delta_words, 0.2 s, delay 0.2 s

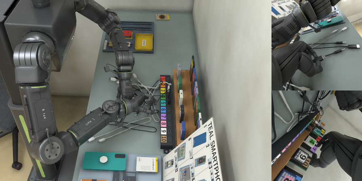R 92 1004 903, 97 14 -22, 22 0 98, 13, tips 14 21 91, 14 58 91, 5 37 63, -9 34 55, -18 32 50. L -65 1073 984, -28 95 -15, -42 2 91, 4, tips 15 -28 90, 15 -50 92, 5 -38 53, -8 -35 47, -18 -35 43. Base. Camera 1109, 0 71 71, 100 0 0

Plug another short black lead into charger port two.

R right 0 open 1t500499500i500500500m500500500r500500500l500500500 L right 37 up 19 away 28 tipaway 4 cw 5 tipright 18 close 4t500493497i501507497m500500500r499499499l500500500 B500500500
